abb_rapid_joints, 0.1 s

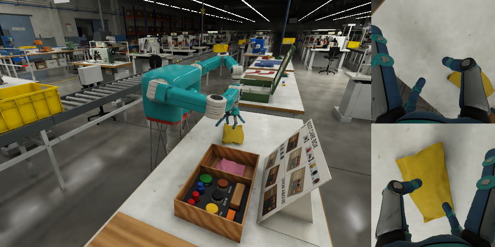R joints 82 24 -72 97 84 -90 -41, 394 -9 93, 0 0 -100, -64 77 0, 56, tips 0 -35 123, 96 0 109, 0 35 123, -92 0 112. L joints 83 85 -78 131 -82 80 73, 350 308 154, 1 1 -100, 99 17 1, 47, tips 0 30 123, 96 0 109, 0 -30 123, -96 0 108. Torso joints 432. Base. Camera 555 -1097 616, -35 83 -43, 92 39 -1
T_ROB_R: MoveAbsJ [82.4,24.1,-72.3,97.3,83.5,-90.2,-41.4], vmax, fine, tool0;
T_ROB_R: g_MoveTo 55.8;
T_ROB_R: Set_thumb [0.0,-34.7,123.1];
T_ROB_R: Set_index [95.9,0.0,108.5];
T_ROB_R: Set_middle [0.0,34.6,123.2];
T_ROB_R: Set_ring [-91.9,0.0,112.3];
T_ROB_L: MoveAbsJ [83.3,85.0,-77.9,130.8,-82.3,80.3,72.5], vmax, fine, tool0;
T_ROB_L: g_MoveTo 47.4;
T_ROB_L: Set_thumb [0.0,30.4,123.2];
T_ROB_L: Set_index [95.7,0.0,109.1];
T_ROB_L: Set_middle [0.0,-30.4,123.2];
T_ROB_L: Set_ring [-96.1,0.0,108.4];
Set_torso [432.4];
Set_base [0.0,0.0,0.0];

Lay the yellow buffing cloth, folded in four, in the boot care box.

T_ROB_R: MoveAbsJ [82.8,21.4,-72.1,94.5,83.0,-90.4,-33.6], vmax, fine, tool0;
T_ROB_R: g_MoveTo 56.0;
T_ROB_R: Set_thumb [0.0,-34.9,123.1];
T_ROB_R: Set_index [95.7,0.0,108.9];
T_ROB_R: Set_middle [0.0,34.7,123.1];
T_ROB_R: Set_ring [-96.0,0.0,108.0];
T_ROB_L: MoveAbsJ [83.2,84.9,-78.0,130.8,-82.4,80.2,72.6], vmax, fine, tool0;
T_ROB_L: g_MoveTo 47.1;
T_ROB_L: Set_index [96.9,0.0,108.4];
T_ROB_L: Set_middle [0.0,-30.5,123.1];
T_ROB_L: Set_ring [-96.4,0.0,108.1];
Set_base [-0.1,0.0,0.0];
